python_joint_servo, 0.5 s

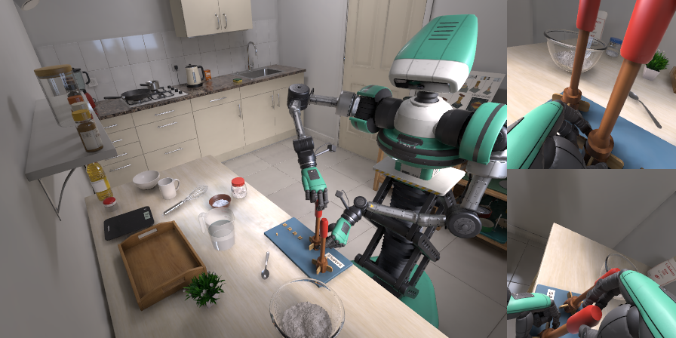R joints 115 59 -119 116 106 -39 -17, 441 -115 226, -2 2 -100, 44 90 1, 18, tips 14 32 123, 24 65 125, 5 65 124, -10 43 56, -22 42 51. L joints 17 7 -66 93 -41 -67 136, 436 -113 38, 51 -56 -65, -74 -67 -1, 20, tips 16 -23 124, 16 -72 125, 6 -45 63, -10 -43 56, -22 -41 51. Torso joints 293. Base. Camera 1086 430 855, -49 -72 -49, -79 60 -8
right.servo_j([2.003, 1.024, -2.079, 2.016, 1.855, -0.679, -0.288])
right.gripper.move(0.018)
right.move_thumb(0.014, 0.032, 0.123)
right.move_index(0.024, 0.065, 0.125)
right.move_middle(0.005, 0.065, 0.124)
right.move_ring(-0.010, 0.043, 0.056)
right.move_little(-0.022, 0.042, 0.051)
left.servo_j([0.301, 0.122, -1.146, 1.618, -0.712, -1.174, 2.374])
left.gripper.move(0.020)
left.move_thumb(0.016, -0.023, 0.124)
left.move_index(0.016, -0.072, 0.125)
left.move_middle(0.006, -0.045, 0.063)
left.move_ring(-0.010, -0.043, 0.056)
left.move_little(-0.022, -0.041, 0.051)
torso.move(0.293)
base.move(0.000, 0.000, 0.000)

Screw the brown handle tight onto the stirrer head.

right.servo_j([1.967, 0.995, -2.012, 2.239, 1.023, -0.970, 1.161])
right.gripper.move(0.004)
right.move_thumb(0.018, 0.053, 0.115)
right.move_index(0.022, 0.054, 0.122)
right.move_middle(0.006, 0.056, 0.121)
right.move_ring(-0.011, 0.042, 0.056)
right.move_little(-0.021, 0.041, 0.052)
left.servo_j([0.301, 0.120, -1.147, 1.613, -0.715, -1.174, 2.374])
left.gripper.move(0.005)
left.move_thumb(0.018, -0.063, 0.108)
left.move_index(0.021, -0.030, 0.105)
left.move_little(-0.021, -0.041, 0.051)
